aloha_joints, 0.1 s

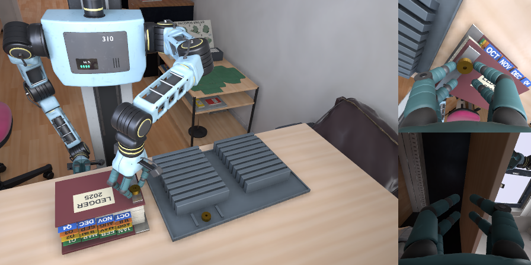R joints -34 8 -30 70 20 67 -30, 267 -111 622, 98 15 13, -15 12 98, 16, tips 19 -16 131, 19 17 131, -19 16 131, -19 -16 131. L joints 98 15 -107 63 -68 80 -1, 548 61 857, -10 -10 -99, 70 -71 0, 29, tips 19 22 131, 19 -23 131, -19 -21 131, -19 21 131. Torso joints 601. Base. Camera 1111 73 1438, -77 23 -59, 25 97 6
[1.716, 0.255, -1.875, 1.099, -1.181, 1.403, -0.019, 0.26, 0.019, 0.022, 0.131, 0.019, -0.023, 0.131, -0.019, -0.021, 0.131, -0.019, 0.021, 0.131, -0.598, 0.143, -0.522, 1.221, 0.356, 1.171, -0.522, 0.14, 0.019, -0.016, 0.131, 0.019, 0.017, 0.131, -0.019, 0.016, 0.131, -0.019, -0.016, 0.131, 0.601, 0.000, 0.000, 0.000]

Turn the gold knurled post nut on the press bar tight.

[1.761, 0.277, -1.937, 1.157, -1.155, 1.283, 0.618, 0.25, 0.019, 0.022, 0.131, 0.019, -0.022, 0.131, -0.019, -0.021, 0.131, -0.019, 0.021, 0.131, -0.598, 0.143, -0.522, 1.222, 0.356, 1.171, -0.522, 0.15, 0.019, -0.016, 0.131, 0.019, 0.016, 0.131, -0.019, 0.016, 0.131, -0.019, -0.016, 0.131, 0.601, 0.000, 0.000, 0.000]
